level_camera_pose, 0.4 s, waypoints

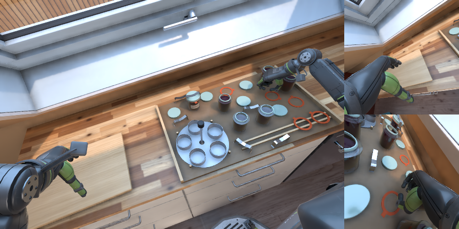R 373 679 646, -1 100 1, -92 -1 40, 8, tips 17 31 107, 18 63 108, 6 43 74, -10 40 66, -21 39 59. L -319 414 171, 0 100 0, 53 0 -85, 96, tips 15 12 123, 21 -106 124, 4 -106 125, -13 -107 122, -28 -104 102. Base. Camera 720, -12 77 63, 99 16 0
R593670412499600501408499540008t500500500i500500500m500500500r500500500l500500500 L420603293500600500553500415096t500500500i500500500m500500500r500500500l500500500 B500500500

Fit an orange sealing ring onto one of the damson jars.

R593679412500600501408500539008i499499500m500500499r500500499l500500499
